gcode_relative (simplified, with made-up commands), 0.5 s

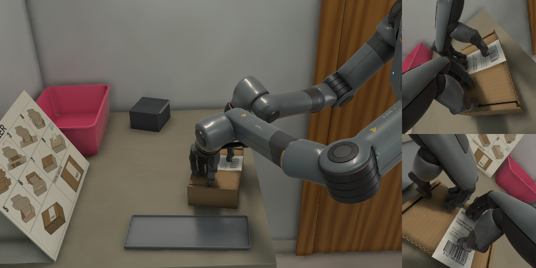R 579 13 864, -7 -1 -100, 99 8 -7, 52, tips 17 13 124, 27 81 124, 6 81 124, -16 81 121. L 589 99 861, 4 1 -100, -40 91 0, 27, tips 17 -25 124, 26 -69 125, 6 -69 125, -15 -69 121. Base. Camera 393 1103 1577, 18 -85 -50, -98 -19 -3

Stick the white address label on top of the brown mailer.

T1 G91 G1 X-0.3 Y-39.6 Z51.8 A0.7 B-6.3 C-1.0 S75.9
T1 M100 (thumb) -0.1 -12.2 0.0
T1 M100 (index) 0.9 5.8 -0.1
T1 M100 (middle) 0.0 9.7 0.0
T1 M100 (ring) -0.6 12.3 0.0
T2 G91 G1 X-9.0 Y28.3 Z51.8 A-0.8 B0.5 C0.0 S53.7
T2 M100 (thumb) -0.2 16.0 0.7
T2 M100 (index) 1.4 -18.5 0.1
T2 M100 (middle) 0.0 -16.3 -0.2
T2 M100 (ring) -1.3 -16.1 0.0
M100 (base) 0.2 0.0 0.1
